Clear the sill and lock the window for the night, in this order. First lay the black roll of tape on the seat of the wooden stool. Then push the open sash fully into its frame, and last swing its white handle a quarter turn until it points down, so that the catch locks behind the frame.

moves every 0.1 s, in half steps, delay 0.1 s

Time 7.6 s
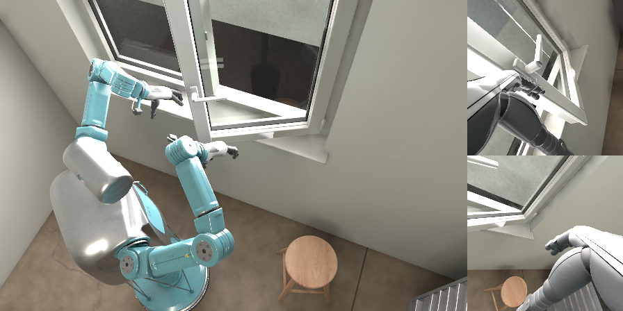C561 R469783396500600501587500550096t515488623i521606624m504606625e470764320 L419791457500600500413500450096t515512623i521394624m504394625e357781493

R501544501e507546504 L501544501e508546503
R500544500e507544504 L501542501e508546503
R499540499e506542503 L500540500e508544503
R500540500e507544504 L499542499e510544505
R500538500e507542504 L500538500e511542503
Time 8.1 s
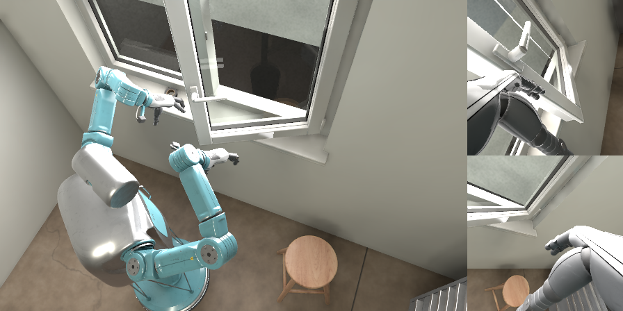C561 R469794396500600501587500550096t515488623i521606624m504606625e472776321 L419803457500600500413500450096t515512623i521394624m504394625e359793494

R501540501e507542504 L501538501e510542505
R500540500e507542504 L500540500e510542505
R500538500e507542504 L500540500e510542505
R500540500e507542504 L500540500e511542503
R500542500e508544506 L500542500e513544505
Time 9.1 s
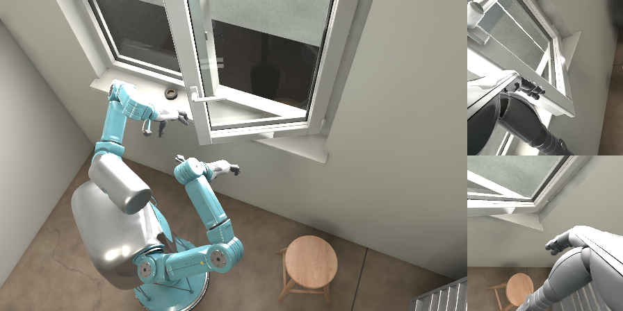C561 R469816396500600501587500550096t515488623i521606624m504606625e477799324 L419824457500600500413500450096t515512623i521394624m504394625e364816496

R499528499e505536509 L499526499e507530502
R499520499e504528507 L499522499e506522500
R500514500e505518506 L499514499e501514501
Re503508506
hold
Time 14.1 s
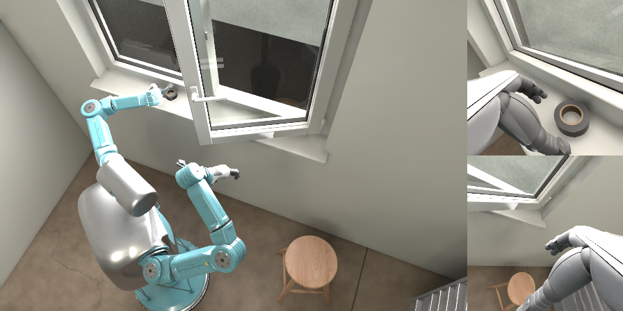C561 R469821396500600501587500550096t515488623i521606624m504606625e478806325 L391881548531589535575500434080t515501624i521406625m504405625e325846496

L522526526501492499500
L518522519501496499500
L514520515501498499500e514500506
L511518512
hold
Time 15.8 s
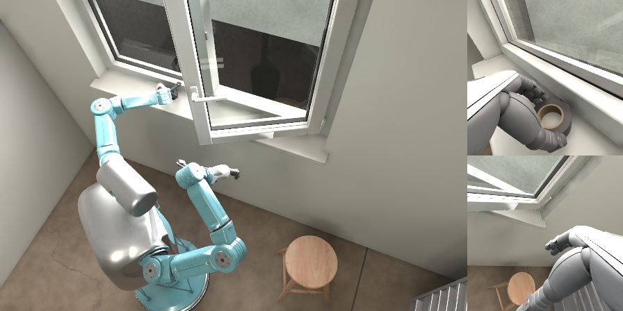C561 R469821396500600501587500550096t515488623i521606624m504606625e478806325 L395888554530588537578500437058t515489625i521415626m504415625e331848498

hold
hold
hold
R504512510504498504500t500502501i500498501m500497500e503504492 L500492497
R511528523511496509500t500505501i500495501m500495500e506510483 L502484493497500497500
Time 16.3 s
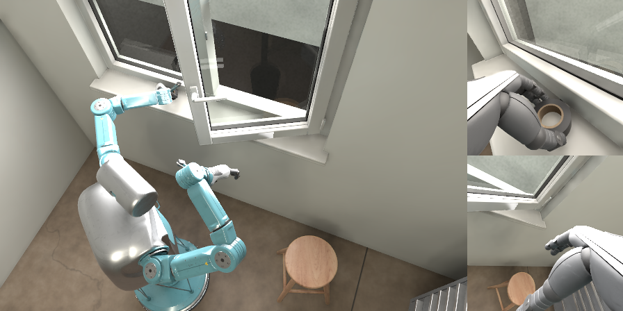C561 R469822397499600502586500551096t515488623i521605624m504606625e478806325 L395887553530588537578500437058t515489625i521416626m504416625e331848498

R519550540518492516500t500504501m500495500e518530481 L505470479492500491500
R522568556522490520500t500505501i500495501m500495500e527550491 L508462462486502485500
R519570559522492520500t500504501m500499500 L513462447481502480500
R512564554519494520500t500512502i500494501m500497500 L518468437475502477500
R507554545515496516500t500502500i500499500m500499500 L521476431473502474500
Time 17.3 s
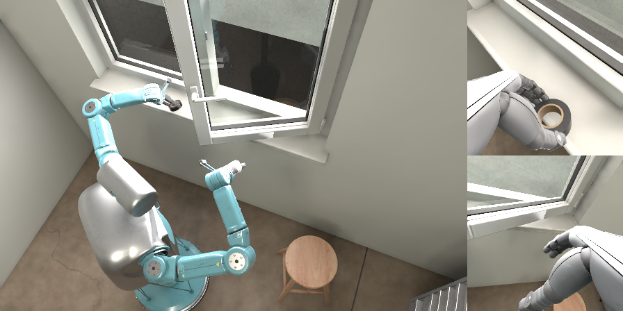C561 R473848419471593524580510559086t515497625i521598625m504598625e487825326 L405876525562579505567451444058t515489625i521416626m504416625e324845496

R498536527505500511500 L527512436471500475500
R498534524505502511500 L530516436470500476500
R498536524505502511500 L533524439470500476500
R498536524505502511500 L534530440468500478500
R498538524505502511500 L537540440468498478500
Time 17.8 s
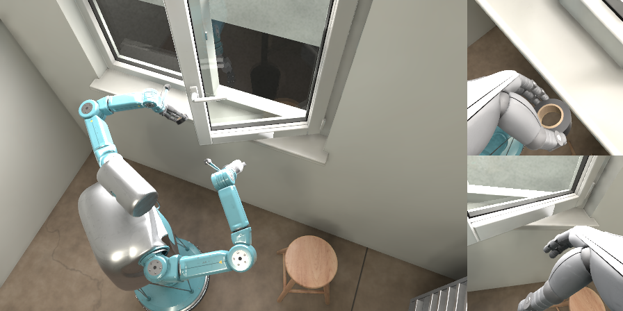C561 R473858427461587529580516558088t515495625i521598625m504598625e488834330 L415881506579560485552423464058t515489625i521416626m504416625e320844494

R499540523507502513500 L540546440468498478500
R499544523507502516500 L543550443468498481500
R499546523507502516500 L546554443467498482500
R501548524508502514500 L548558443467496482500
R501548524511502514500 L550558445467496482500
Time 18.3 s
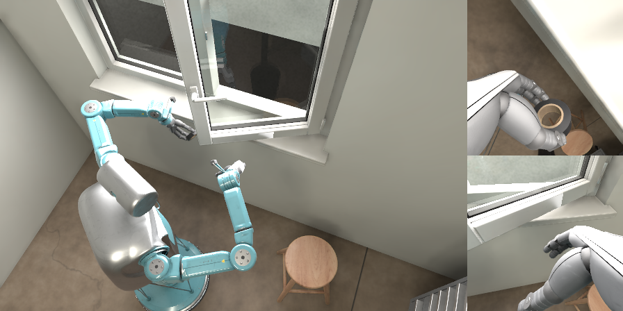C561 R472869433450580535578523558088t515495625i521598625m504598625e489843331 L427893490588538472537408491058t515489625i521416626m504416625e323847495

R501548521511502514500 L554556444467496482500
R501550521509502516500 L557550444467496482500
R499550523509502516500 L557542441467494482500e546524514
R498548524511502514500 L560534438468494481500
R496546523509502513500 L563518435470496479500t501470494
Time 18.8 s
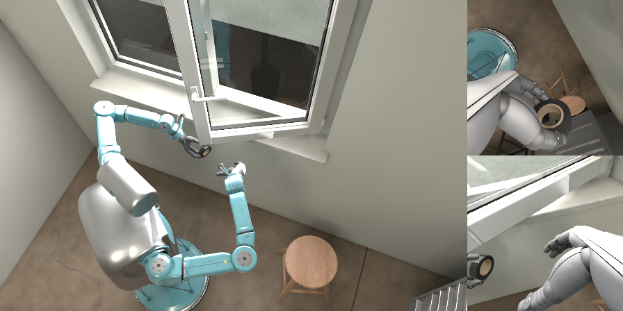C561 R472882440441568543575528560088t515495625i521598625m504598625e489855332 L442904474594513469520405522058t515489625i521416626m504416625e334854499

R494544522509502513500 L563510433471496481500
R491542525509502513500 L560496433471494481500
R488544528508502512500 L554488435474494481500
R478552538511502512500 L535488459485498487500
R466556546511502512500e482540531 L513496485495500494500
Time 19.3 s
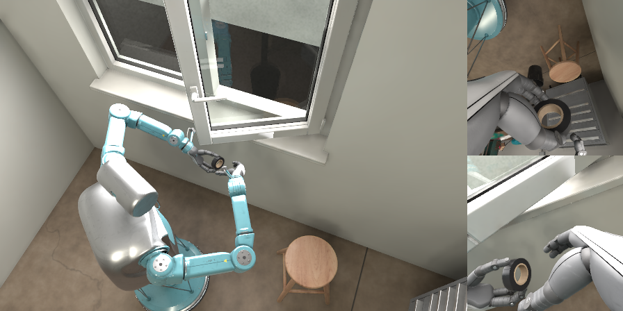C561 R468894447434557549572532561088t515495625i521598625m504598625e486866336 L457903459596491472504410544058t515489625i521416626m504416625e346862500

R465546544508502509500
R469530537504502504500
R474520527
R478512521501502501500
R487506512
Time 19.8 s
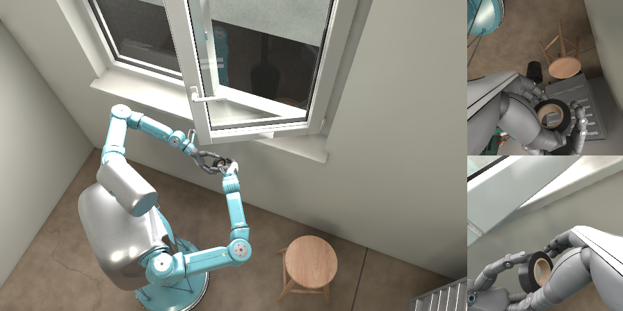C561 R460901456432552552572533562088t515495625i521598625m504598625e482872343 L457903459595490472503410544058t515489625i521416626m504416625e346862500

R496502504500500500500
hold
hold
Rt500502500i500497500m500497500
Rt500507500i500492500m500492500
Rt500511500i500488500m500488500
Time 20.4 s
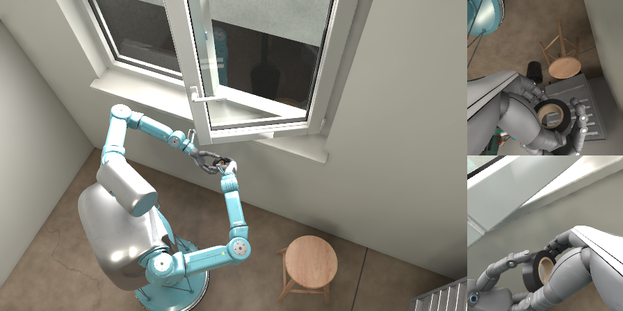C561 R460902457432552552572533562082t515498625i521595625m504595625e482872344 L457903459595490472504410544058t515489625i521416626m504416625e346862500

Rt500510500i500488500m500488500
Rt500510500i500488500m500488500
Rt500510500i500494500m500494500
Rt500509500i500502500m500501500
Ri500494500m500497500
Rt501519498i499485498m500492498
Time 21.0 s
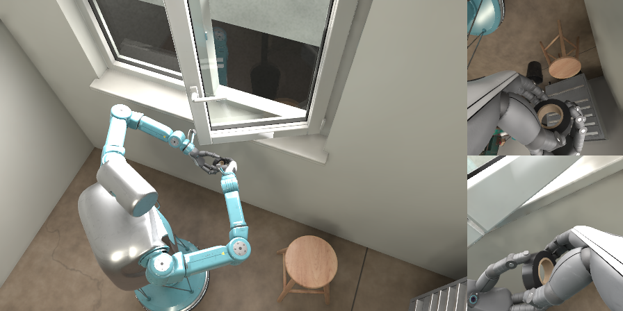C561 R460902457432552552572533562059t515510625i521584626m504584626e482872344 L457903459595490472504410544058t514489625i521416626m503416625e346862500

Rt502527496i499477497m500487498
Ri499479497
Rt502530495i499478497m500487498
hold
Rm501488498
hold
Lt501477496i499516498m501509499
Lt500492500i500506500m500503500
Lt500501500i500499500m500499500
Lt500501500i500498500m500499500
Lt500501500i500498500m500498500
Lt500502500i500498500m500498500
Lt501506500i500495500m500494500
Lt501510500i500491500m501490500
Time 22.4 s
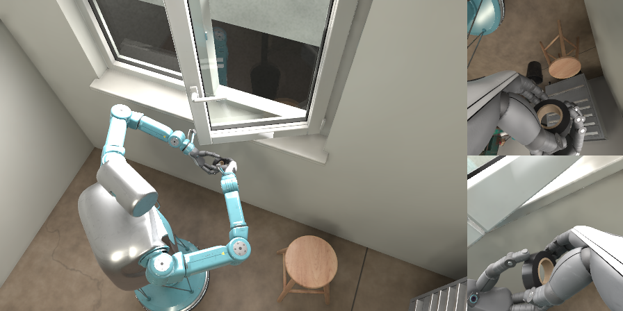C561 R460902457432552552572533562058t515510625i521583625m504583625e482872344 L457903459595490472503410544064t514492625i521413626m503413625e346862500

Lt501508500i500493500m501493500
Lt500504500i500498500m501498500
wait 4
R501500499 L499500501
R513496488 L490506510503500503500
R529494473499500499500 L480514516505502506500
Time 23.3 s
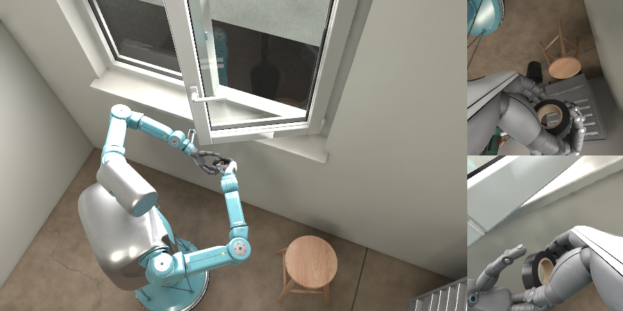C561 R461902456432552552572533562058t515510625i521582625m504583625e482872343 L456903459596491472504410544078t515500625i521407626m504407625e345862500

R551500452495500494500 L474526519511504512500
R567512440489502488500 L473536518519506518500
R574526436485504484500 L475538515522506520500
R573536437482504481500 L478536512521506522500
R571544439479504478500 L486528508516506517500
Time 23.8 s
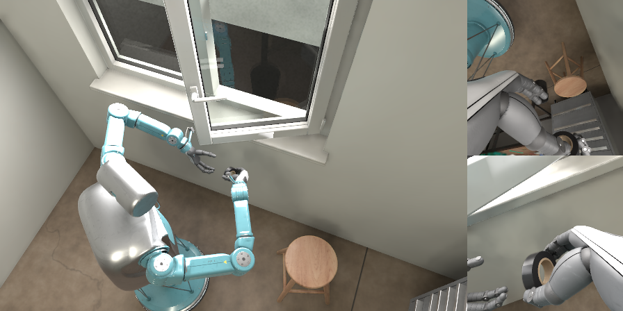C561 R477906441440564547577530557058t515510625i521582625m504583625e486868331 L449913463594510467520406529078t515500625i521407626m504407625e344860500

R570548440478504477500 L491518505512504510500
R570548440479504478500 L496510501
R568546438479504478500 L497504500501500501500
R569544436479504478500 L500500500
R569544436478504480500
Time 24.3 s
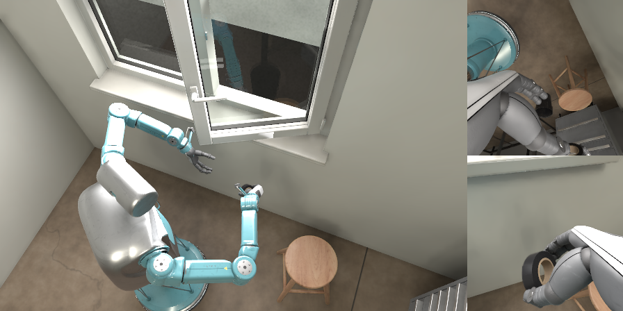C561 R496919424456583535584524548058t515510625i521582625m504583625e487866323 L448916464593516466525406523078t515500625i521407626m504407625e344860500

R567544434479502481500
R567542434479502481500
R567542431479502481500
R566540433479502481500
R566542430479502481500
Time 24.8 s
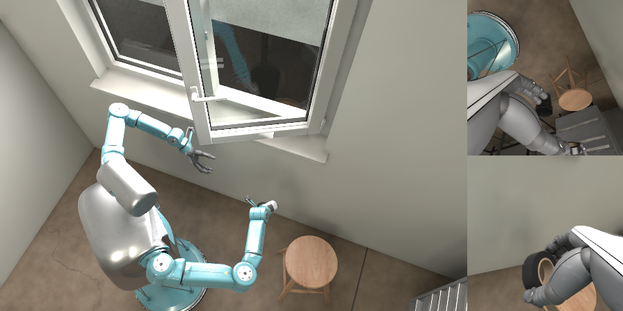C561 R515931406472594519589518543058t515510625i521582625m504582625e487865317 L448915464593516466525406523078t515500625i521407626m504407625e344860500

R563540430479502481500
R563540430479504481500
R562538428479504481500
R563538427478502480500
R562536426477500481500
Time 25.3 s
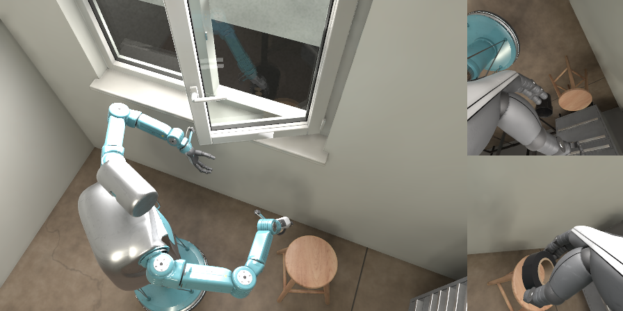C561 R532942386489599501592510538058t515510625i521582625m504582625e487867313 L448915464593516466525406523078t515500625i521407626m504407625e344860500

R560534424477500481500
R559534423477502481500
R558538424477502481500
R555540430478500482500
R540538449485500487500
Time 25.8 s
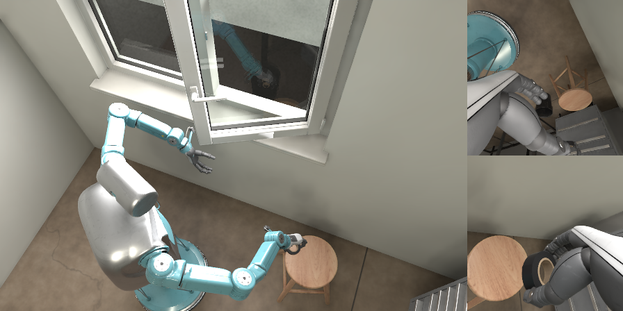C561 R549952365506598480593502536058t515510625i521582625m504582625e486870313 L448915464593516466525406523078t515500625i521407626m504407625e344860500

R521534470490500493500
R509520489496500496500
hold
hold
hold
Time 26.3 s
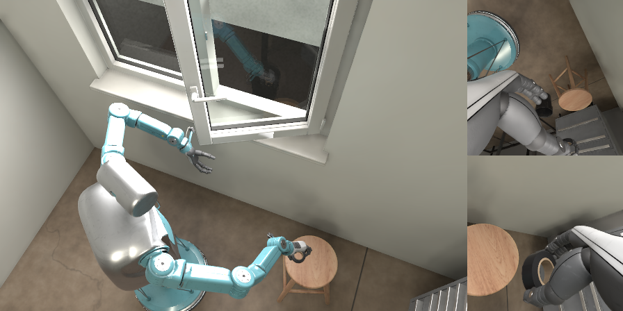C561 R552957361509597476593500536058t515510625i521582625m504582625e485872315 L448915464593516466525406523078t515500625i521407626m504407625e344860500

hold
R500500500
R500506500 L500506500
R500516500e504510502 L500514500e501518501
R499526501e509520497 L500526500e499534501
R500534500e509532492 L500534500e499544501
R500540500e507540493 L500540500e499548501
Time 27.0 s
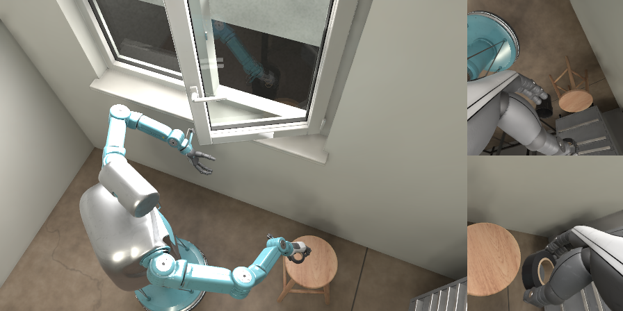C561 R551962361509597476593500536058t515510625i521582625m504582625e486877315 L448920464593516466525406524078t515500625i521407626m504407625e344865500

R499548499499500501500e507546496 L499548499e501552501
R500554500e507550499 L500554500499500501500e501556501
R501552501e507548496 L501552501e503554503
R500544500e509544492 L501544501e501548504
R500540500e510542490 L500540500e501544504
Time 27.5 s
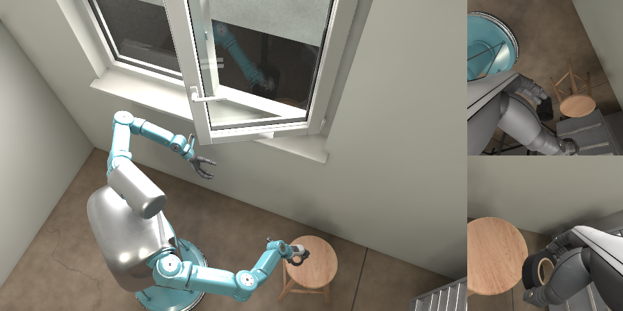C561 R551975361509597475593501536058t515510625i521582625m504582625e488889314 L448934464593517466526406524078t515500625i521407626m504407625e344879501

R501542499e510544490 L499542499e501546504
R500544500e512546492 L500544500e501548504
R500546500e510546490 L501544501e501548504
R500546500e510546493 L500546500e503546506
R500544500e510546493 L500544500e503544506
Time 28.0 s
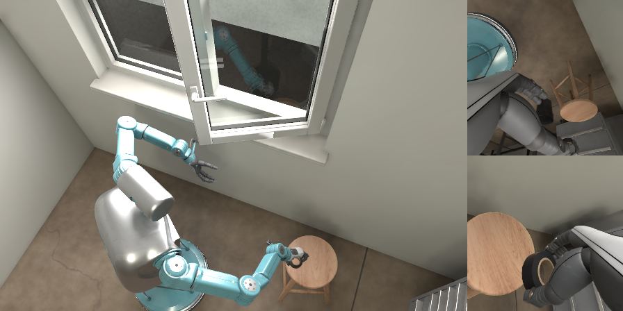C561 R551987361509597475593501536058t515510625i521582625m504582625e491901312 L448946464593517466526406524078t515500625i521407626m504407625e345891502

R500540500e510542490 L500540500e503542506
R500542500e510544490 L499542499e503542506
R500544500e509546492 L500544500e503544506
R500542500e509544492 L500542500e503542506
R500542500e510544493 L500542500e503542506
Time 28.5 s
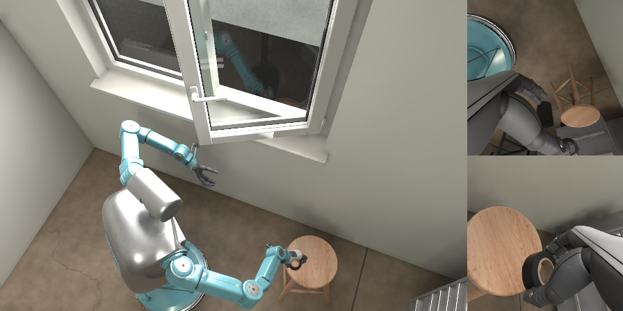C561 R551998361509596475593501536058t515510625i521582625m504582625e494913309 L448957464593517466526406524078t515500625i521407626m504407625e345903504

R500542500e510546493 L500542500e503542506
R500542500e509546492 L500542500e503540506
R499540501e509544492 L500540500e504538507
R500540500e509544492 L500542500e504538507
R501540499e509544492 L500542500e504538507
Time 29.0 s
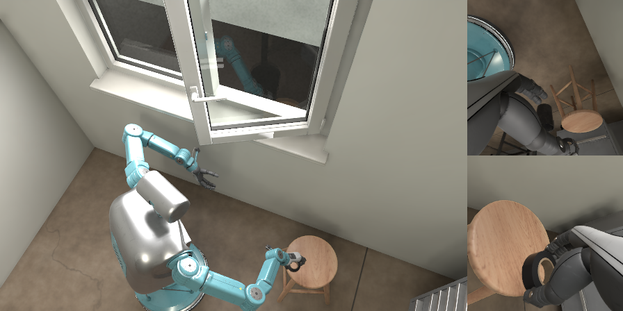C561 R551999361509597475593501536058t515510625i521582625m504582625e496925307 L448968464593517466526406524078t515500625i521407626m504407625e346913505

R500540500e509544492 L499538499e503536506
R500540500e509546492 L500538500e503536506
R500538500e507546490 L500540500e504536507
R500534500e509544489 L500536500e504534507
R500526500e507540487 L500526500501500499500e501526507
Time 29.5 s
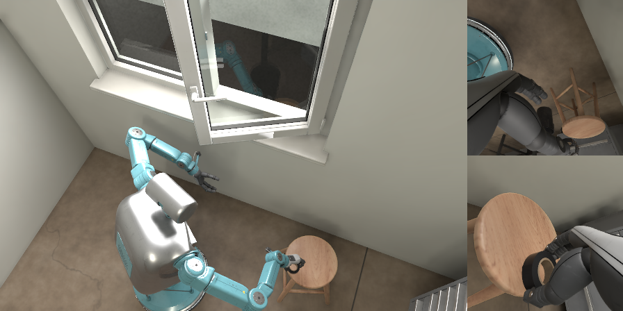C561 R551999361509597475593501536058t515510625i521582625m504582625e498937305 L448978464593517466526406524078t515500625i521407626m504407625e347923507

R501516501501500499500e505528490 L500516500e501518504
Re500514494
L499502499
hold
hold
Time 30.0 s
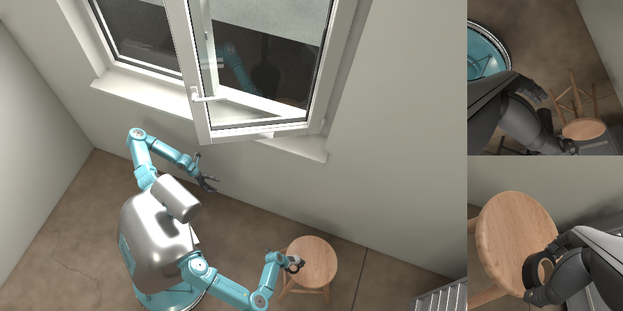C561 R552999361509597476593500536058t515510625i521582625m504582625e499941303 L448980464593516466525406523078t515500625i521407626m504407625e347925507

R500502500
hold
R507500502498500504500
R515498505501502510500
R538498517501504513500
R561502527501504516500
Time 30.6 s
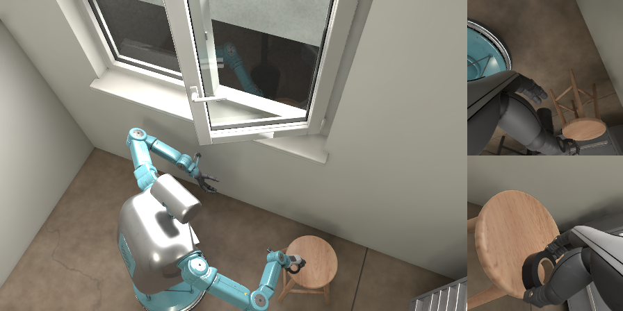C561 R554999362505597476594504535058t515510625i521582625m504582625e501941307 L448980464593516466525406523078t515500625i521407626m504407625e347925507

R574510538501502507500
R572520539502500496500
R558528533499500487500
R543534525498500486500
R528536515498498489500
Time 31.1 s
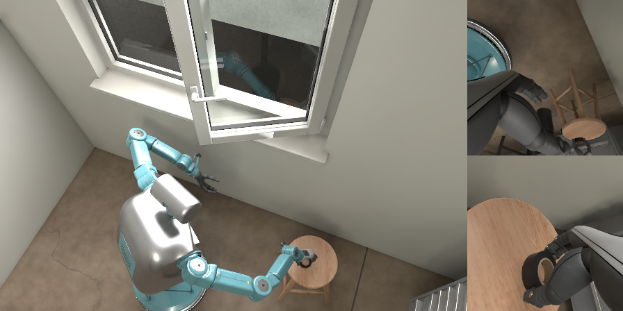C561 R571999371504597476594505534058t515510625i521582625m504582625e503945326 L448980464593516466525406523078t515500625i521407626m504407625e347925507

R517534509500498492500
R507524504
hold
hold
hold
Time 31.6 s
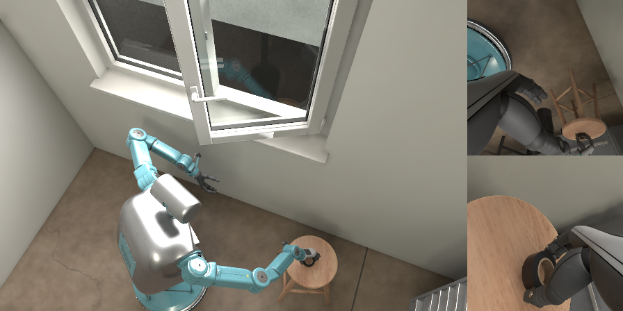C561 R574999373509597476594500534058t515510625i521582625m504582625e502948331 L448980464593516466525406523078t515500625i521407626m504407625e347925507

R500504500
R500508500
R500512500
R500512500
R500512500
